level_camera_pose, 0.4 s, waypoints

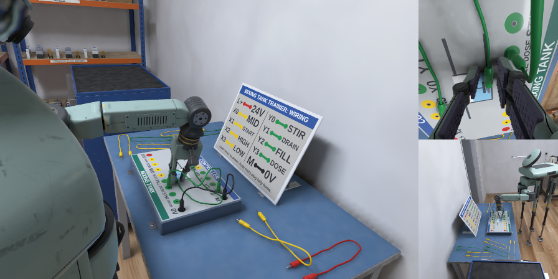R -73 488 734, -22 97 13, -91 -15 -38, 25. Base. Camera 560, 3 43 90, 100 -6 0
R482622433478597513409485462025 B500500500

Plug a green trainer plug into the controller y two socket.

R481623433478597513409484462000
